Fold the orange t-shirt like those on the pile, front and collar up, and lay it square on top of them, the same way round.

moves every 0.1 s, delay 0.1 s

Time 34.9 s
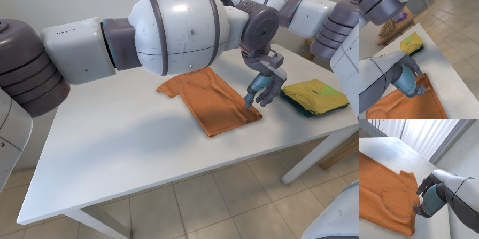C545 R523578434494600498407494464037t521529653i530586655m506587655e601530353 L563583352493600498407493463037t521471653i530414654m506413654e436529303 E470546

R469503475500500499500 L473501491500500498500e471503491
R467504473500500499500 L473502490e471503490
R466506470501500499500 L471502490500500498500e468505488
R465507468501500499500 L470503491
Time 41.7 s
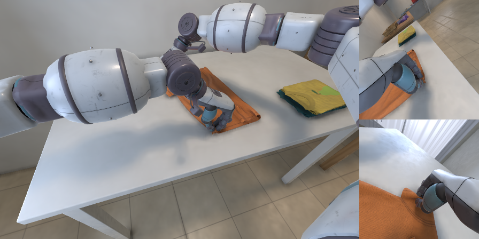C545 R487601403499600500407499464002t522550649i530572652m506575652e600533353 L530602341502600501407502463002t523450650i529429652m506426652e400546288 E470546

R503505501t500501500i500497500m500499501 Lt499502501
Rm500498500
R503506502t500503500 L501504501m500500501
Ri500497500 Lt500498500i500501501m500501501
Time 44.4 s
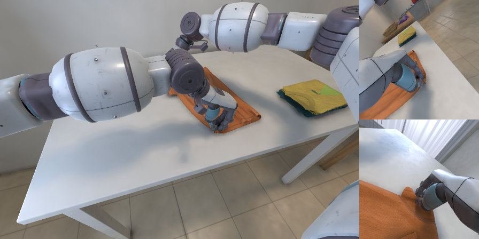C545 R489600404499600500407499464000t522553651i533568654m507566652e601533353 L533602342502600501407503463000t523449651i533432654m506436652e402546289 E470546

Rt503527488i492482492 Lm500506497
Rt504527487m501492497
R501505501
Rt506527487i497479490 Lt502471487
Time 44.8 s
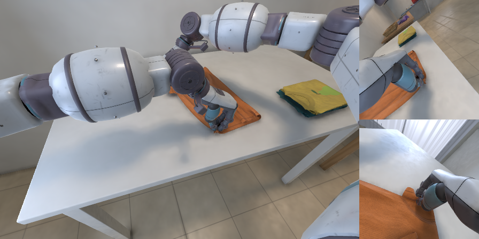C545 R489600404499600500407499464000t519554651i532567654m506566653e601533353 L533602342502600501407503463000t523449651i533432654m506436652e402546289 E470546

hold
hold
Li496520491
hold
Li497521491
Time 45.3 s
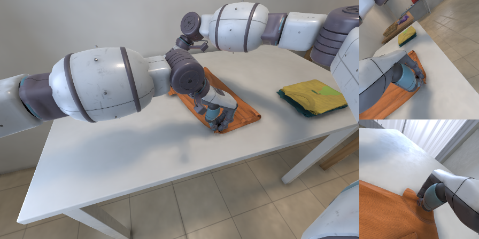C545 R489600404499600500407499464000t516553651i526568654m506568654e602533353 L533602342502600501407503463000t523449651i532431654m506436652e402546289 E470546

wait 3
R500505501
R500504501 L500504500
R501502501 L500503500
R501500501 L500502501
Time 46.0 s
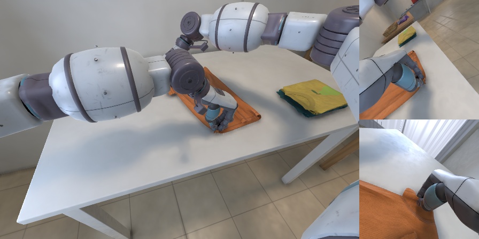C545 R489600404499600500407499464000t516553651i526568654m506568654e602533353 L533602342502600501407503463000t522449652i531431654m506436652e402546289 E470546

R501497501 L500500501
R501494501500500501500 L500499500m501506498
R502492501 L501497500499500501500
R503490501 L501495500t503471486
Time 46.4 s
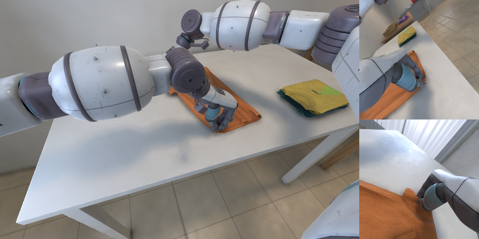C545 R489598404498600500407498464000t516553651i526568654m506568654e602532352 L533601341502600501407502463000t522449652i531432654m506436652e402546289 E470546

R503488502499499500500 L502493500499501501500m501507497
R504487502499499501500 L501494500500501502500i497521491
R506486503499500502500 L502494501499500503500
R508485503499500503500 L502494501499500503500t504470486i499522490
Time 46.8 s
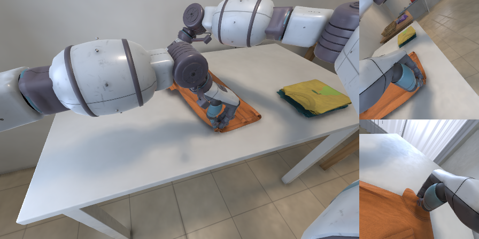C545 R491593405497600499407497463000t517553651i526568654m506568654e603531352 L533599342500600500407500464000t521449652i527432654m506436652e404544289 E470546

R511485504498500504500 L504493501498500504500
R513486505498500504500 L504493501498500505500
R514488506498500504500 L505494502498500505500
R515489507498500505500 L505495502498500505500
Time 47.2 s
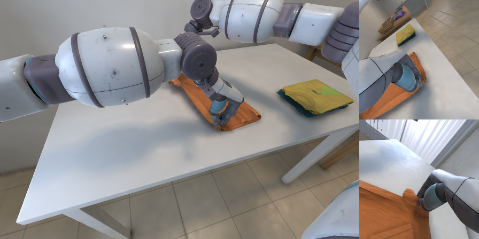C545 R495587407492600497407491463000t517553651i526568654m506568654e606530350 L534596342494600497407493464000t520450652i525432654m506436653e408540292 E470546

R516490508498500505500 L505496502498500505500
R517491507498500505500 L506496502498500506500
R518492507498500505500 L506497502498500506500
R520493508498500505500 L506497501498500506500e519484508
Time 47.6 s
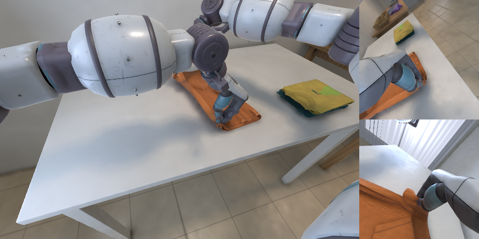C545 R502583409485599494408483464000t517553651i526568654m506568654e611531348 L536594343486599494408485465000t520450652i525432654m506436653e413535295 E470546

R520494509498500505500 L506497502498500507500
R520496508498500505500 L507498502498500507500
R521499508497500504500 L506499502498500506500
R520500508497500504500 L506500502498500506500
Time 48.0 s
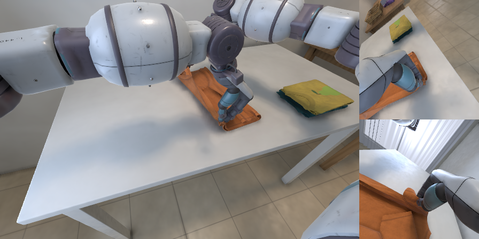C545 R510581413477597491410476464000t517552651i526568654m506568654e615533346 L538593343477597491410475465000t520450652i525432654m506436653e421529298 E470546

R518502508498500505500 L506501503498500506500
R518504508498500505500e507510495 L507501502498500506500
R519506508498500505500 L507501502498500506500
R518507508498500505500 L507501502498500506500
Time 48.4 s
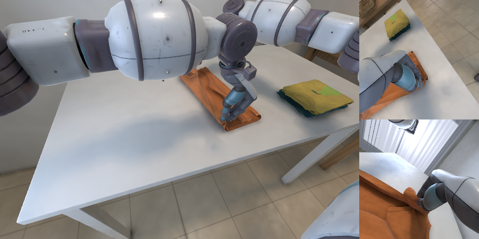C545 R517581415471595488412469465000t517552651i526568654m506568654e617535345 L540593344470595488412468466000t520450652i525432654m506436653e428527301 E470546

R517507507498500505500 L506502502497500506500
R516508506498500504500 L505502502498500506500
R516509507498500504500 L506503502498500506500
R515510507499500504500 L505503502498500506500e517503504
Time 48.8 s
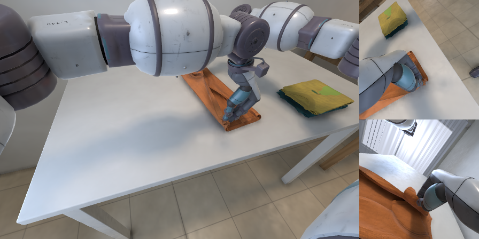C545 R524585419464592485414461466000t517552651i526568654m507568654e619538344 L542594345461591485415458468000t520450652i525432654m506436653e436525303 E470546

R514512506499500504500 L506504502498500505500e515511504
R513513505498500503500 L505505502499500505500e515511504
R511512505498500502500 L505505501499500504500e513507503
R509510504499500502500 L504504501499500503500
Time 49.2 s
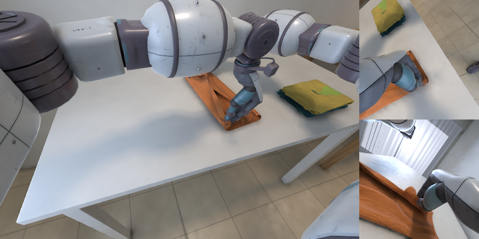C545 R530589421459590483417456467000t517552651i526568654m507568654e619541344 L544595346454587482419451469000t520450652i525432654m506436653e443527305 E470546

R507508503 L503503501499500502500
R505507502 L502503500499500502500
R504507502500500500500 L502503500
R503506502 L502502501500500501500
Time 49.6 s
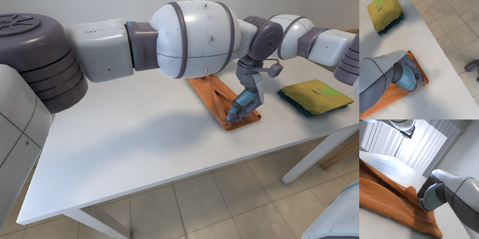C545 R533593422458589483417454467000t517552651i526568654m507568654e619543344 L545597346452585481420448470000t520450652i525432654m506436653e447528305 E470546

R503505501 L501501501500500501500
R502503501500500501500 L501501500
hold
R500501500 L501501500
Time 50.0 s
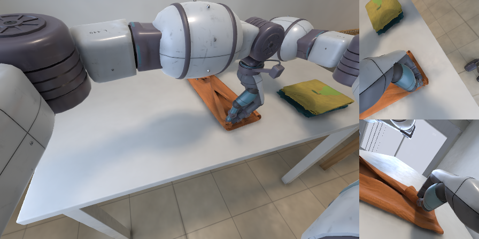C545 R534594423457589483418454467000t517552651i526568654m507568654e618544344 L546597346451585481421447470000t520450652i525432654m506436653e448528306 E470546

hold
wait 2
R500499500
R499498500
R497497499
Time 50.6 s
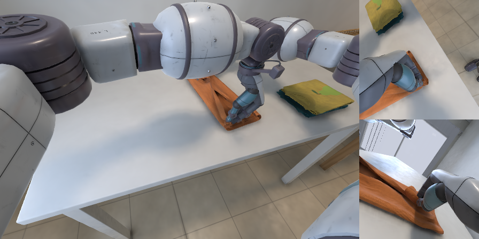C545 R534594422457589483418454467000t517552651i526568654m507568654e619544344 L546597346451585481421447470000t520450652i525432654m506436653e449529306 E470546

R495495499
R494494498
R493493497
R492493497500501500500
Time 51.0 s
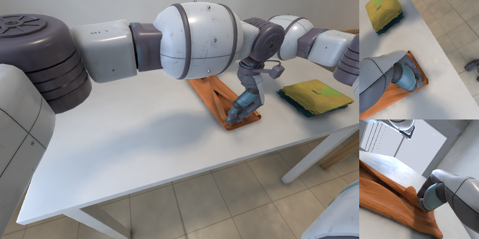C545 R532592422457589483418454467000t517552651i526568654m507568654e619543344 L546597346451585481421447470000t520450652i525432654m506436653e449528306 E470546

R492493497
R491495496
R490496496500500501500
R488496495
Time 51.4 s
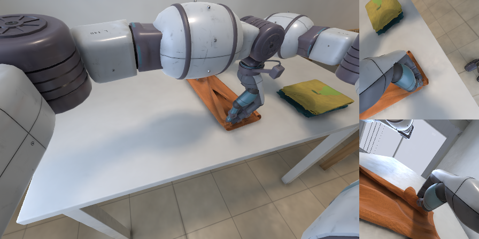C545 R528590420457589483417454468000t517552651i526568654m507568654e619542344 L546597346451585481421447470000t520450652i525432654m506436653e449529306 E470546

R488496495
R490497496
R493499498
R496503499499500501500
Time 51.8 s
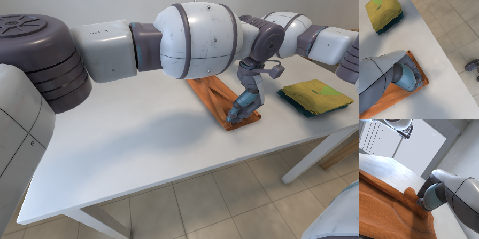C545 R524589419456588483418453468000t517552651i526568654m507568654e619542344 L546597346451585481421447470000t520450652i525432654m506436653e449528306 E470546

R498507500499500502500
R500509500499500503500
R500509500
R500507500
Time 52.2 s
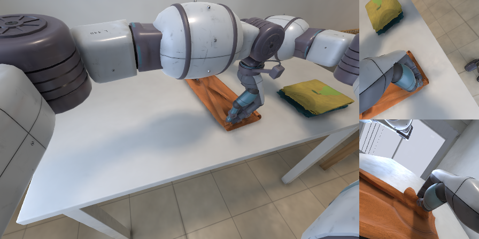C545 R523591418454587482419451468000t517552651i526568654m507568654e619543344 L546597346451585481421447470000t520450652i525432654m506436653e449529306 E470546

R500504500
R500502500
hold
hold
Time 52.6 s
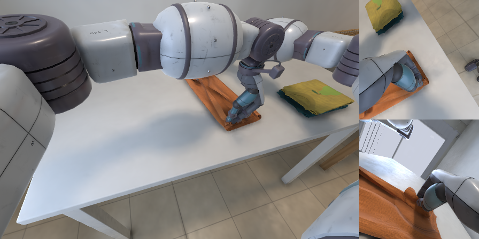C545 R523593418454587482419450469000t517552651i526568654m507568654e618544344 L546597346451585481421447470000t520450652i525432654m506436653e449528306 E470546

hold
R500500500500500499500 L500500500500500499500
R501500500501500498500 L501500500501500498500
R501499500501500497500m500490495 L501499501502500496500t505469486
R502499501502500496500t507521492i503483493m500493496 L501499501502500495500t504477491i503517494m500504498
R502499501502500495500t506506499i503493498m500498499 L500500500502500494500t502492498i504508498m500498500
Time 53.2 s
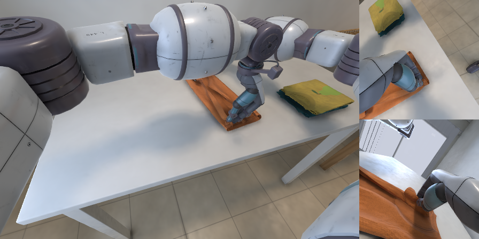C545 R523593418456588483418453468000t517552651i526568654m506568654e619543344 L547597347453587482419450469000t520450652i525432654m506436653e447529305 E470546

R502500501502500494500t504493502i503504500m500504500 L501500500503499493500t501505501i503497501m499492502
R502499501502500494500t504494502i501503500m500502500 L501500501503499493500t500504501i502498500m499495502
R502499501502500494500t504490502i501506501m500506501 L501500501503500493500t500508501i501494500m499493501
R503499501502500494500t501495501i501503501m500502501 L502500501503500493500t500503500i501498500m500498500
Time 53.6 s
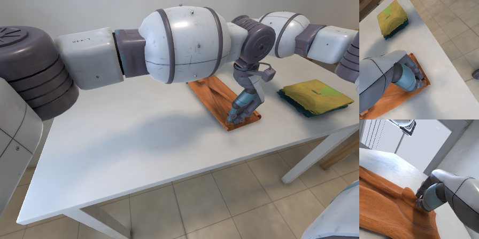C545 R525593419464592486414461467003t521546653i529571654m506570654e619541344 L547597347463592486415460466003t521454653i529430654m506430655e441532305 E470546

R503499501502500494500t500495500i500504500m500505500 L502500501503500492500t500504500i500496500m500496500e486506497
R503499501503500494500t499500500i500500499m500501500 L502500501502500492500t500501500i500499500m500499500
R502500500503500494500t499497500i500503500m500503500 L502500500502500493500t500504500i500496500m500496500
R502499501502500494500t500499500i500501500m500501500 L502500501503500493500t500502500i500498500m500499500
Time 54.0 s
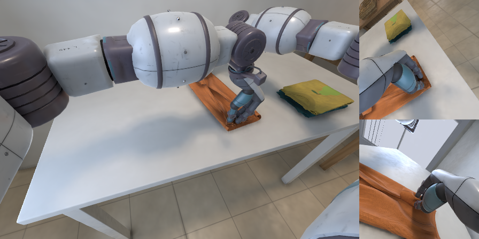C545 R526593420471595489411469466012t522541654i530574654m506574654e619539344 L549598348472595489411470465011t521458653i530427654m505426655e436535303 E470546

R503499501502500494500t500496500i500505500m500504500 L501499501503500493500t500505500i500495500m500496500
R502500501502500494500t500499500i500501500m500501500 L501500500502500493500t500502500i500498500m500499500
R502499501502500495500t500497500i500504500m500503500 L501500501502500494500t500504500i500496500m500496500
R501499501502500496500t500499500i500501500m500501500 L502500501502500495500t500501500i500499500m500498500
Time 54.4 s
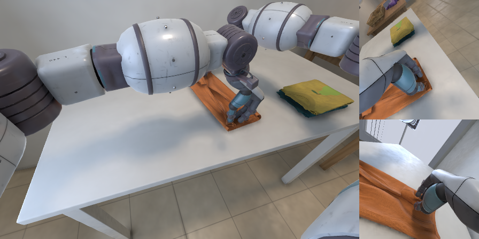C545 R527593420480598492409479465018t521539654i530577654m506577655e619536344 L550598348482598493409481464019t521462653i530422654m505423655e431539302 E470546

Rt500496500i500504500m500504500e501502499 Lt500504500i500496500m500495500
R501500500500500499500t500495500i500505500m500505500 L501500500501500498500t500504500i500496500m500496500
R501500500500500499500i500504500 L500500500
hold
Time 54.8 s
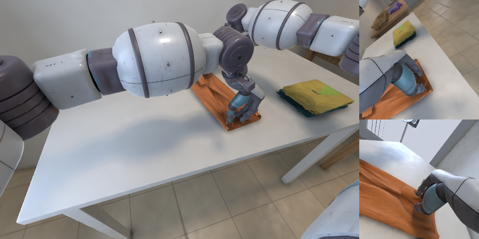C545 R528592420483598493408482465028t521534654i530582654m506582655e618536344 L551597348486599495408485464028t521466653i530418654m505418655e428541301 E470546

hold
hold
hold
R500501500501500498500 L500500500500500499500
R500502499502500496500 L500500500500500498500
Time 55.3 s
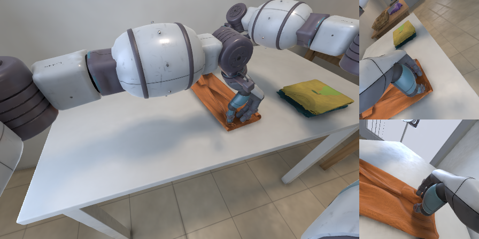C545 R528592420484598494408482465030t521533654i530583654m506583655e618536344 L550597348486599495408486464030t521467653i530417654m505417655e428541301 E470546

R500502499502499495500 L500500500501500497500
R500502498502499494500 L500500500501500496500
R500502498503500492500 L500500500502500496500
R500501499504500491500 L501500500502500496500
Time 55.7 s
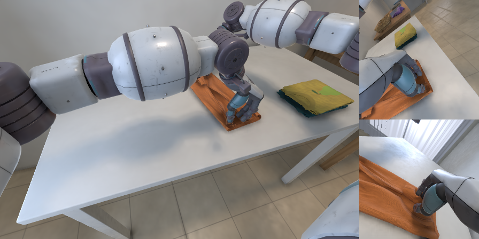C545 R528593420492600497407491464030t521533654i530583654m506583655e618535344 L551597348491600496407490464030t521467653i530417654m505417655e426543300 E470546

R501501499504500491500 L501500499502500495500
R502500499503500493500 L501500500501501495500e493506497
R503501500502500494500 L501500501501500495500
R505500502501500496500 L503500501501500496500
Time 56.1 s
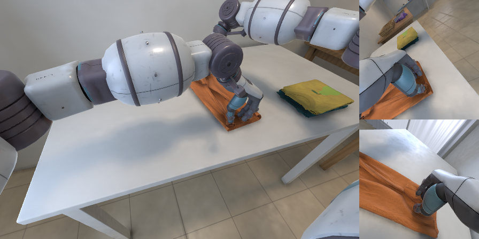C545 R530594420503600502407504464030t521533654i530583654m506583655e618532345 L552597348498600499407497464030t521467653i530417654m505417655e423546299 E470546

R506500502501500496500 L503500501502500496500
R507500503502500496500 L503500501502500496500
R507500503502500496500 L503500501502500496500
R508500503501500497500 L503500501501500496500
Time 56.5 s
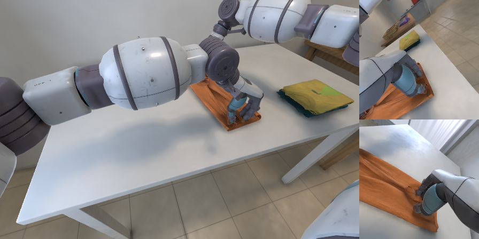C545 R532594421509599504407510464030t521533654i530583654m506583655e617531345 L553597349504600501407504464030t521467653i530417654m505417655e421549298 E470546

R509500504501500497500 L503500502501500496500
R509500504501500497500 L503500501501500496500
R508500503501500497500 L504500501502500497500
R507500503 L504500501501500497500
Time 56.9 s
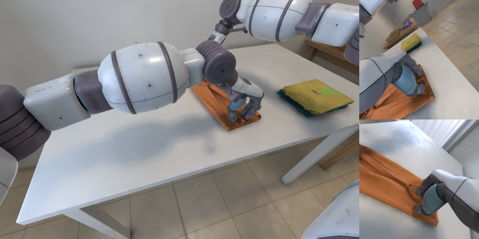C545 R536594422513599505408514464030t521533654i530583654m506583655e617530345 L554597349509600503407509464030t521467653i530417654m505417655e420552297 E470546

R508500503 L504500501501500498500
R509500504500500499500 L504501502
R509500503 L504501502501500499500
R508499503 L504500501500500498500
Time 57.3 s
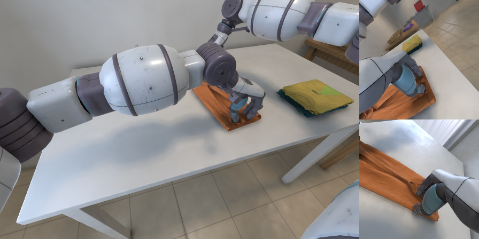C545 R539594424515599506408516464030t521533654i530583654m506583655e618530344 L556597350511599504407512464030t521467653i530417654m505417655e421554297 E470546

R507500503 L504500501500500498500
R507499503501500499500 L504500501501500498500
R508500503 L504500502
R508498503 L504499502
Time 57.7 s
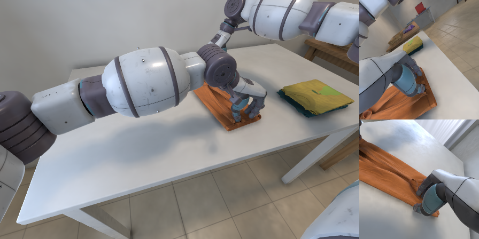C545 R542594425515599506408517464030t521533654i530583654m506583655e618530344 L558597351514599505408515464030t521467653i530417654m505417655e421555297 E470546

R507498503 L505498502500500499500
R507496503 L505498502
R506495503 L505497502500500500500
R505494502 L504495502
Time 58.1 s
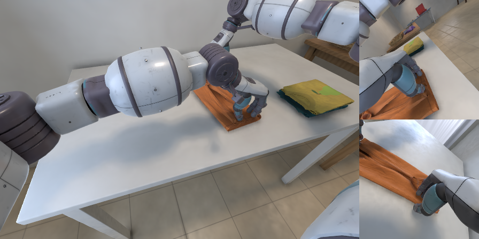C545 R545593426516599506408517464030t521533654i530583654m506583655e619529344 L560597352515599505408516464030t521467653i530417654m505417655e423556297 E470546

R504493501500500501500 L503493501500500501500
R503492501499500502500 L502492500e504490503
R502491501499500502500 L502491500499500502500e504487503
R501490501499500503500e500502500 L502489501499500502500e504482504
